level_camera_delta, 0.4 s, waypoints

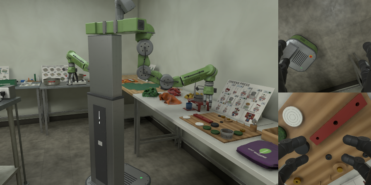R 493 405 1405, 0 100 1, 31 -1 95, 58, tips 18 -37 137, 18 37 137, -18 37 137, -18 -37 137. L -626 328 1905, 0 100 0, 7 0 100, 126, tips 18 74 147, 18 -74 147, -18 -74 147, -18 74 147. Base. Camera 530, 0 22 98, 100 -1 0

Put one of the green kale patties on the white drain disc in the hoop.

R480550390499553501499t500501500i500500500m500500500r500500500 L500500500500500500500 B500500500
